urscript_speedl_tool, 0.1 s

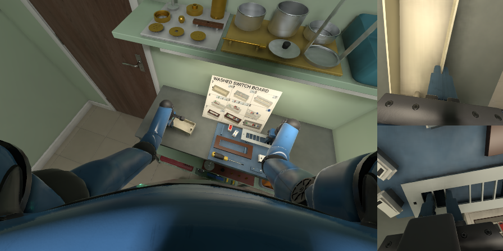R 523 880 350, -3 100 1, -95 -3 32, 24. L -122 879 467, 0 100 0, -44 0 -90, 2. Base. Camera 1752, 0 88 47, 100 0 0

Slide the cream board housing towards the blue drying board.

speedl(in_tool([0.022, 0.002, -0.174, 0.09, -0.02, 0.08]), a=5) # right
rq_move(227) # right
speedl(in_tool([0.143, 0.009, -0.019, 0.04, -0.04, -0.18]), a=5) # left
rq_move(254) # left
set_base([0.000, 0.000, 0.00])
